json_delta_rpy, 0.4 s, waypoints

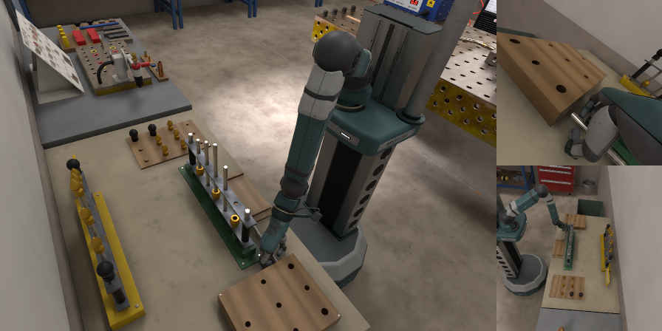R 515 246 -4, -4 18 -98, 98 21 0, 14, tips 18 27 106, 18 67 108, 6 44 74. Base. Camera 881 586 837, -43 -59 -69, -83 55 5

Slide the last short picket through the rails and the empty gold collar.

{"arm": {"position": {"x": 0.1, "y": 0.3, "z": -2.2}, "grip": 0.06, "thumb": {"thumb_x": 0.0, "thumb_y": 4.9, "thumb_z": 0.1}, "index": {"index_x": 0.6, "index_y": -6.9, "index_z": 0.0}, "middle": {"middle_x": 0.0, "middle_y": 0.1, "middle_z": 0.4}}}
